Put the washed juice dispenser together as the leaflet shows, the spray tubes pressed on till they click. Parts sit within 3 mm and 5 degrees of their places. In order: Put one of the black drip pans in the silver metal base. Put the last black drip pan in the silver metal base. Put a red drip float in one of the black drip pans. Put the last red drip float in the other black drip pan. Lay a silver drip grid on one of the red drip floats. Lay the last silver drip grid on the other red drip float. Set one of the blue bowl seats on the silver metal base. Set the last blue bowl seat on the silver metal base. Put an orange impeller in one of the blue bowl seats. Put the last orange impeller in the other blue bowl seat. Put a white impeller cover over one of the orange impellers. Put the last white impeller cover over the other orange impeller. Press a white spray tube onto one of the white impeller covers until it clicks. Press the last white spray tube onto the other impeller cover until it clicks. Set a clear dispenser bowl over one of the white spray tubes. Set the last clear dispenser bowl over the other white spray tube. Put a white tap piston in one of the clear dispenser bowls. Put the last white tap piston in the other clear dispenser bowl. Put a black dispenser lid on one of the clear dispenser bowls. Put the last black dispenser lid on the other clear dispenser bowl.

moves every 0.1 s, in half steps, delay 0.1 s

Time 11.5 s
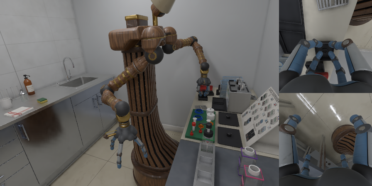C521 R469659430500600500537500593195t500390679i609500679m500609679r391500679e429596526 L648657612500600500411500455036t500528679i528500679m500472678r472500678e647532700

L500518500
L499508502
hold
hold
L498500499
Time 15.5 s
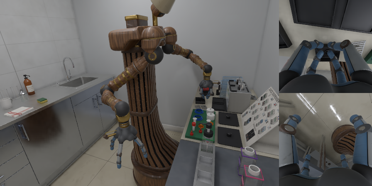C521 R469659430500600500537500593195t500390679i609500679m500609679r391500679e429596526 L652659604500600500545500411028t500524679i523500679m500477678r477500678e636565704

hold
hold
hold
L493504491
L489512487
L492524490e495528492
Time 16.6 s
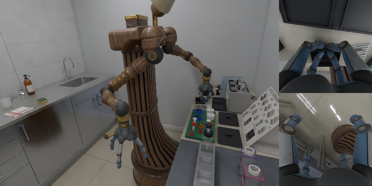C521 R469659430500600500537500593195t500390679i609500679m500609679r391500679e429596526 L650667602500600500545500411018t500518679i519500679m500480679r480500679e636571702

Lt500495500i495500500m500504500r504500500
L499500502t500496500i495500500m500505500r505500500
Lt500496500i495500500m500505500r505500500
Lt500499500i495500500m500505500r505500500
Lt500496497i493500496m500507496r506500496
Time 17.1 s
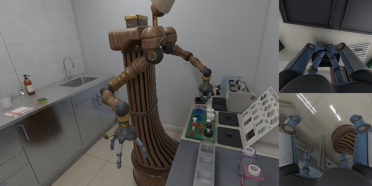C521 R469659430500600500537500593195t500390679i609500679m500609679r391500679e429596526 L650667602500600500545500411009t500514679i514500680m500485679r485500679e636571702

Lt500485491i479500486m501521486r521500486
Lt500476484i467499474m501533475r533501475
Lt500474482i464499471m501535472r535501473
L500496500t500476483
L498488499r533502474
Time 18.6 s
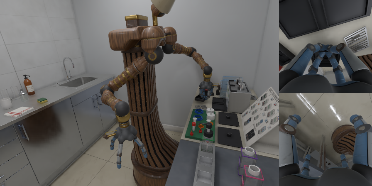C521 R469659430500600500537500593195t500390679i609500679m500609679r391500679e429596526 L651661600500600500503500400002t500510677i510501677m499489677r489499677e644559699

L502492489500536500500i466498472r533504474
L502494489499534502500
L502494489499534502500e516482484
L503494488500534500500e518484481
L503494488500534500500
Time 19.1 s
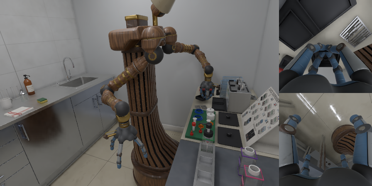C521 R469659430500600500537500593195t500390679i609500679m500609679r391500679e429596526 L652660596500600500469500405002t500510677i510500677m499489677r489499677e650553694

L502494489500536500500
L502496489500536500500
L501496487500534500500m503534473r533505474
L501494487500534500500
L503494488500536500500
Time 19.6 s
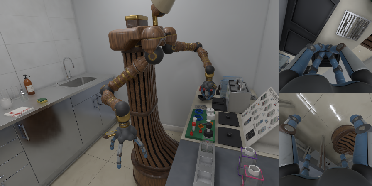C521 R469659430500600500537500593195t500390679i609500679m500609679r391500679e429596526 L653658593500600500436500423002t500510677i510500677m499489677r489499677e657545687

L503496488500536500500
L503496488500534500500
L502496489500534500500
L502496489500534500500
L503496488500534500500m504534473r533506474
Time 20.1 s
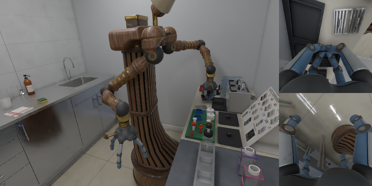C521 R469659430500600500537500593195t500390679i609500679m500609679r391500679e429596526 L654658589500600500414500450002t500510677i510500677m499489677r489499677e661539681

L503496488500536500500e513484478
L500496488500536500500e511486481
L500496488500534500500
L502496489500534500500
L503496488500536500500
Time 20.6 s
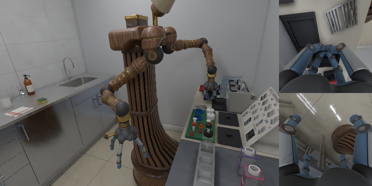C521 R469659430500600500537500593195t500390679i609500679m500609679r391500679e429596526 L655657586500600500402500482002t500511677i510501677m499489677r489499677e665535675

L503496488500536500500
L503498488501534498500i466497472r533507474
L500498488501534498500
L502498489500534500500
L503496488500534500500
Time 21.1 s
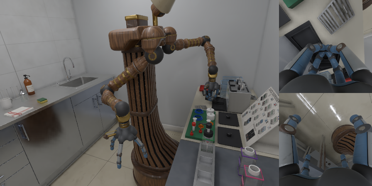C521 R469659430500600500537500593195t500390679i609500679m500609679r391500679e429596526 L656657582501600500401501513002t500511677i510500677m499489677r489499677e668531669

L503496488500536500500
L501498487500536500500
L502498489500534500500
L502498489500534500500
L502498489500536500500t500476483m505533474r533508475
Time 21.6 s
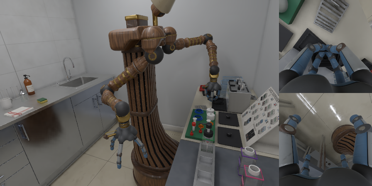C521 R469659430500600500537500593195t500390679i609500679m500609679r391500679e429596526 L657657579500600500411500546002t500511677i510500677m499489677r489499677e670526662

L502500489500536500500
L503500488498534499500
L503500488499534497500
L502502489501534498500e506496478
L500504488500536500500
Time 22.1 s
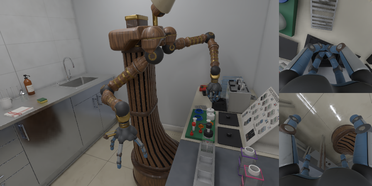C521 R469659430500600500537500593195t500390679i609500679m500609679r391500679e429596526 L658657575501600500432501574002t500511677i510500677m499489677r489499677e672522656

L501506491500536500500
L501506494500534500500
L500506496500530500500
L499506497500526500500i465496473r532509475
L498508499500518500500
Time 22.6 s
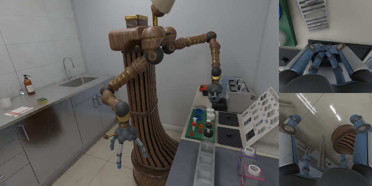C521 R469659430500600500537500593195t500390679i609500679m500609679r391500679e429596526 L658660573500600500459501591002t500511677i510500677m499489677r489499677e674521650

L499508502500510500500
L499506502
L500504500498502499500
L500502500
L499500502
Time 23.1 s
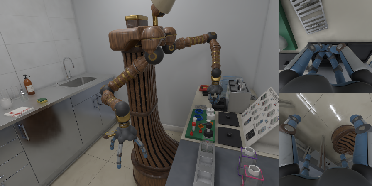C521 R469659430500600500537500593195t500390679i609500679m500609679r391500679e429596526 L659662573500600499467501594002t500511677i510500677m499489677r489499677e674522649

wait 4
Li465495472m506533474r532510475
hold
hold
L496502502497498505500
L495504501492498509500
L497506501494498506500
L497506501
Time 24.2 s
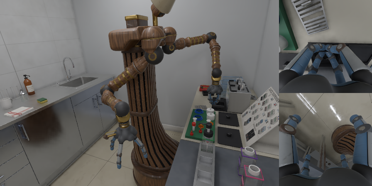C521 R469659430500600500537500593195t500390679i609500679m500609679r391500679e429596526 L658663573497600497466502594002t500511677i510500677m499489677r489499677e673523651

L501504503
L503500502
L503500502
L501500503500500496500
L496504502502500492500
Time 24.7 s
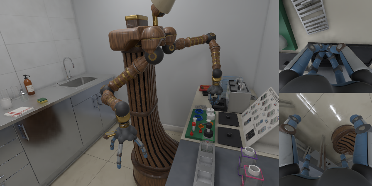C521 R469659430500600500537500593195t500390679i609500679m500609679r391500679e429596526 L659664573496600496465503594002t500511677i510500677m500489677r489499677e673524652

L496508500503500490500t499476482m507533474r532511475
L494508499
L494506499500500496500
hold
L497502501
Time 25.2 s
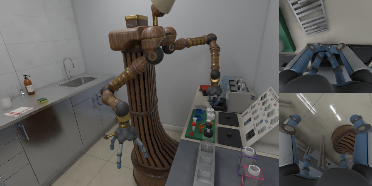C521 R469659430500600500537500593195t500390679i609500679m500609679r391500679e429596526 L658666572502600498465503594002t500511677i510500677m499489677r489499677e674526650

hold
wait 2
L499504502t499481488i473497480m503525482r526505482
Lt500493496i490498494m502509495r509504495
Lt500501500i501500500m500499500r499500500
Lt500502500i501500500
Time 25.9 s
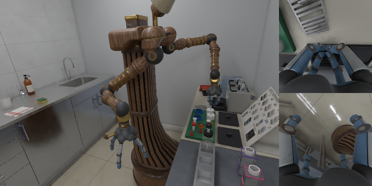C521 R469659430500600500537500593195t500390679i609500679m500609679r391500679e429596526 L658666572502600498465503594005t500511677i511500678m499487678r487499678e674526649

Lt500502500i502500500m501499499r499501499
Lt500503500i502500500m501499499r499501499
Li503500500
Lr499502500
L496500502t500505501i505500501m501498500r497502500
L496486502t500508502i509500502m502495500r495502500
L499472502t500509503i510499502m501494501r494502501
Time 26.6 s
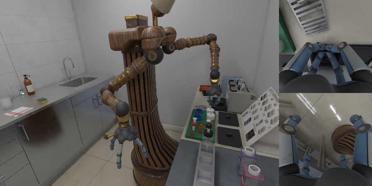C521 R469659430500600500537500593195t500390679i609500679m500609679r391500679e429596526 L658666572502600498465503594012t500515677i515501677m499484677r484500677e674525650

L499470502500498500500t500507501i508499501m500493501r493500501
L499474502500494500500t500504501
L499478506499482502500i502500500m500497501r497499501
L500480512499472502500
L503484518500468500500
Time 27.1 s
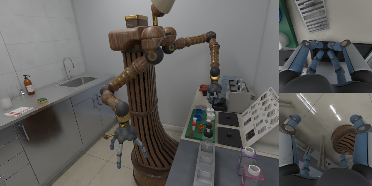C521 R469659430500600500537500593195t500390679i609500679m500609679r391500679e429596526 L658659573502600498459503591027t500524679i524500678m500477678r477500678e673521652

L503486523500466500500
L504490525500466500500
L504492528500464500500
L502494527500464500500
L504494525498464499500
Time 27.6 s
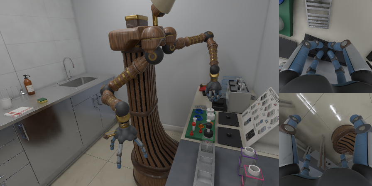C521 R469659430500600500537500593195t500390679i609500679m500609679r391500679e429596526 L659656579503600498431503572028t500524679i524500678m500476679r476500679e670520661

L504496525497464501500
L502496527499466502500e485512537
L502498527500466500500e485516537
L504498528500464500500e484512535
L502498527500464500500
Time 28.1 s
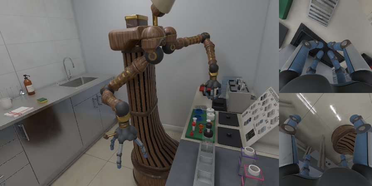C521 R469659430500600500537500593195t500390679i609500679m500609679r391500679e429595526 L660655586503600498410503544028t500524679i524500678m500476679r476500679e666523671

L502496527500464500500
L502496527500464500500
L504498525500466500500
L504498525500466500500
L502498527500464500500
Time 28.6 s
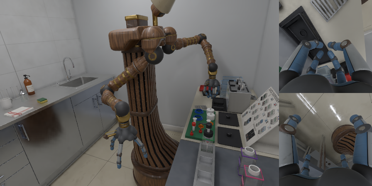C521 R469659430500600500537500593195t500390679i609500679m500609679r391500679e429596526 L662654594503600499400503507028t500524679i524500678m500476679r476500679e661526682

L502498527500464500500
L502498527500466500500
L502498527500466500500
L502498527498464499500
L505496526498464499500
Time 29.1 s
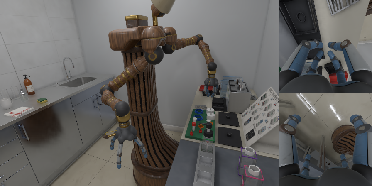C521 R469659430500600500537500593195t500390679i609500679m500609679r391500679e429596526 L663654602503600500404503473028t500524679i524500678m500476679r476500679e655528691

L505496526500464500500
L504498525500464500500
L502498527500466500500
L502498527500466500500
L504498525499464502500
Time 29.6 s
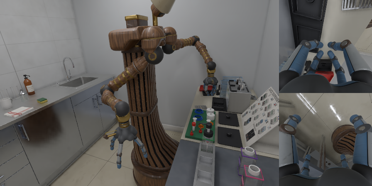C521 R469659430500600500537500593195t500390679i609500679m500609679r391500679e429596526 L664653609503600500417502444028t500524679i524500678m500476679r476500679e650529697

L502498527499464502500e474512529
L502498527500466500500e474516529
Re501504498 L504498525501464498500e476512525
L504498525500464500500
L504496525500466500500
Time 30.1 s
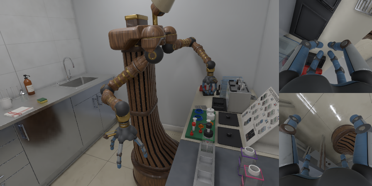C521 R469659431500600500537500593195t500390679i609500679m500609679r391500679e429595526 L666653616502600500442501419028t500524679i524500678m500476679r476500679e643533704

L505496526500464500500
L504498525500464500500
L505498526500466500500
L505498526500466500500
L504498525500464500500
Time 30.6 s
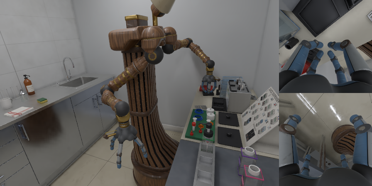C521 R469659431500600500537500593195t500390679i609500679m500609679r391500679e429596526 L667652624501600500476501403028t500524679i524500678m500476679r476500679e634535711

L502498524500464500500
L502500527500464500500
L504500525500464500500
L504500525500466500500
L504502525500466500500
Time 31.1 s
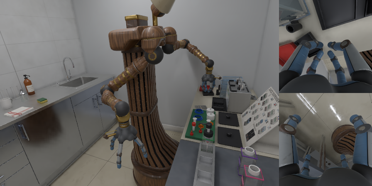C521 R469659431500600500537500593195t500390679i609500679m500609679r391500679e429596526 L668652631501600500508500400028t500524679i524500678m500476679r476500679e629537715

L504504525500464500500
L505506524500464500500
L503508523500466500500e476520513
L501512517500468500500e480524509
L503516511500472500500e488524505
